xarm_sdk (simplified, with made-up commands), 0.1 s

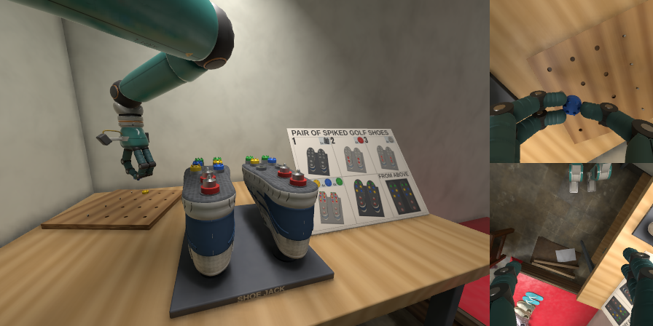R 413 -152 347, 0 0 -100, 1 100 0, 126, tips 0 -75 146, 12 74 147, -12 74 147. L 272 627 121, 0 0 -100, -31 95 0, 15, tips 0 19 130, 12 -13 131, -12 -13 131. Base. Head 46 11. Camera 171 67 257, 68 70 -19, 72 -70 0
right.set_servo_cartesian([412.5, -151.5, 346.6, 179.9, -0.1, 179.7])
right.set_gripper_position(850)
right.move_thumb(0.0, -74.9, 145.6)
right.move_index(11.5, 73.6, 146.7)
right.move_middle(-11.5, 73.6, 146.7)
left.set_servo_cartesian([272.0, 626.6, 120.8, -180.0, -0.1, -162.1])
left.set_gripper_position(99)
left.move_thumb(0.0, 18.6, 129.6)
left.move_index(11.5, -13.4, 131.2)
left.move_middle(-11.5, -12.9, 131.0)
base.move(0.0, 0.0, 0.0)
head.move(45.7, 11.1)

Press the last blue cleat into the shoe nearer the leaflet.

right.set_servo_cartesian([412.4, -151.5, 346.6, 179.9, -0.1, 179.7])
left.set_servo_cartesian([295.1, 588.7, 162.8, -180.0, -0.1, -164.6])
left.set_gripper_position(1)
left.move_thumb(0.0, 14.6, 127.6)
left.move_index(11.5, -9.5, 129.3)
left.move_middle(-11.5, -9.8, 129.6)
base.move(0.0, -0.1, 0.0)
